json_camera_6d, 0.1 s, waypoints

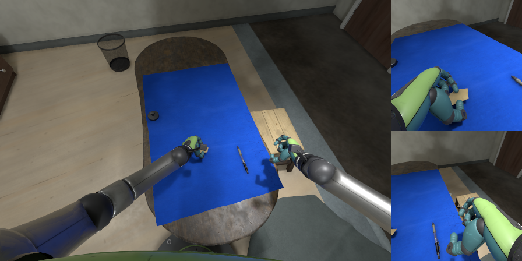R 298 78 772, -52 23 83, 44 -75 48, 27, tips 17 18 106, 16 76 107, 6 43 74, -10 41 66, -21 39 59. L 33 90 932, 51 42 76, 10 84 -53, 13, tips 18 -22 108, 19 -56 110, 6 -44 63, -10 -41 57, -21 -41 52. Head 3 58. Camera 857, 0 -53 -85
{"right": {"position": [0.298, 0.078, 0.772], "rotation": [-0.733, -0.616, -0.289, 0.443, -0.755, 0.484], "gripper": 0.027, "thumb": [0.017, 0.018, 0.106], "index": [0.016, 0.076, 0.107], "middle": [0.006, 0.043, 0.074], "ring": [-0.010, 0.041, 0.066], "little": [-0.021, 0.039, 0.059]}, "left": {"position": [0.033, 0.090, 0.932], "rotation": [0.856, -0.346, -0.383, 0.102, 0.841, -0.531], "gripper": 0.013, "thumb": [0.018, -0.022, 0.108], "index": [0.019, -0.056, 0.110], "middle": [0.006, -0.044, 0.063], "ring": [-0.010, -0.041, 0.057], "little": [-0.021, -0.041, 0.052]}, "head": [0.050, 1.008]}

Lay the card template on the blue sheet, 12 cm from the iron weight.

{"right": {"position": [0.297, 0.079, 0.772], "rotation": [-0.738, -0.609, -0.290, 0.435, -0.758, 0.486], "gripper": 0.026, "thumb": [0.016, 0.017, 0.106], "index": [0.016, 0.076, 0.107], "middle": [0.006, 0.044, 0.074], "ring": [-0.010, 0.041, 0.066], "little": [-0.021, 0.039, 0.059]}, "left": {"position": [0.029, 0.087, 0.930], "rotation": [0.854, -0.345, -0.389, 0.101, 0.844, -0.527], "gripper": 0.000, "thumb": [0.017, -0.026, 0.105], "index": [0.020, -0.047, 0.105], "middle": [0.006, -0.044, 0.063], "ring": [-0.010, -0.043, 0.056], "little": [-0.021, -0.041, 0.051]}, "head": [0.053, 0.995]}
